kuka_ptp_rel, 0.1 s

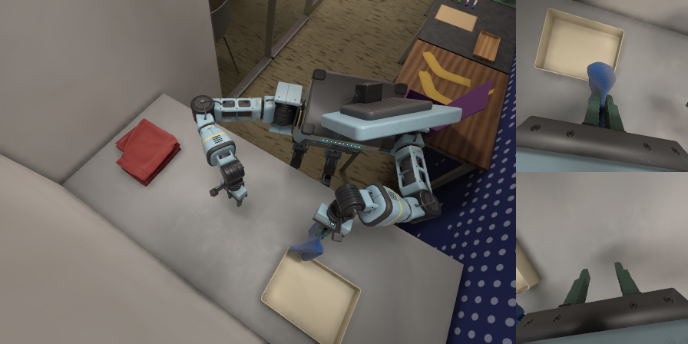R joints 129 80 -98 123 -93 82 -104, 439 -382 937, 19 4 -98, -54 -83 -14, 46. L joints 124 6 -69 85 76 -101 56, 542 -39 1082, 33 -11 -94, -34 -94 -1, 10. Torso joints 389. Base. Camera 741 -255 1907, -42 -5 -90, -20 98 4

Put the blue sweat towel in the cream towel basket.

R: PTP_REL {A1 0.01, A2 0.16, A3 0.01, A4 0.08, A5 0.00, A6 -0.02, A7 -0.07}
L: PTP_REL {A1 0.05, A2 -0.08, A3 0.00, A4 0.05, A5 0.00, A6 -0.06, A7 0.11}
L: GRIP(7.9)
SET_base({forward 10.4, left 8.9, turn_left -1.68})
